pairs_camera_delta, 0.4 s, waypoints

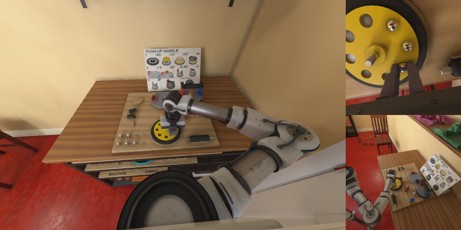R 0 94 613, 0 66 75, 100 -5 4, 15. Base. Head -4 49. Camera 574, 0 -66 -75

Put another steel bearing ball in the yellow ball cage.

position x=+0 y=-2 z=-1 rotation rx=+0.0 ry=+0.0 rz=+0.1 grip=+10 | base forward=+0 left=+0 turn_left=+0.0
